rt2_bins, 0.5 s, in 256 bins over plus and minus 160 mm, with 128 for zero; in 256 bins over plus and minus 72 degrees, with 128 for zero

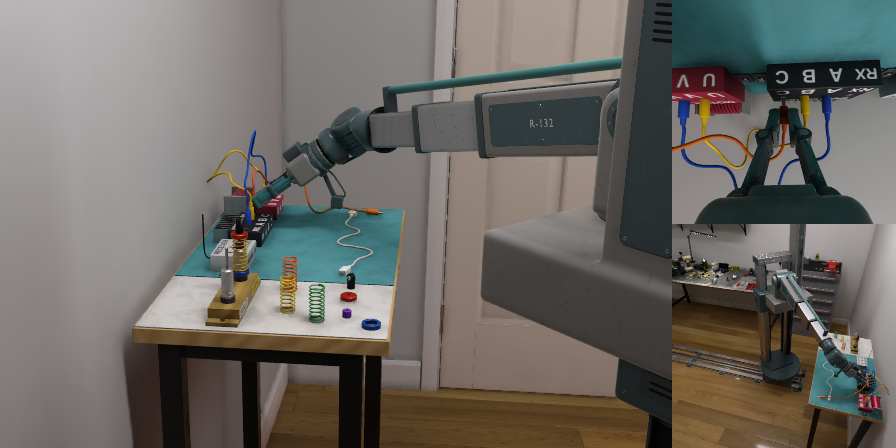R 892 58 65, 54 58 -61, -73 68 0, 10. Base. Camera -562 971 550, 76 -57 -30, -60 -80 1

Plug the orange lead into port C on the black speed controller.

0 128 129 113 126 131 128 255 128 128 128
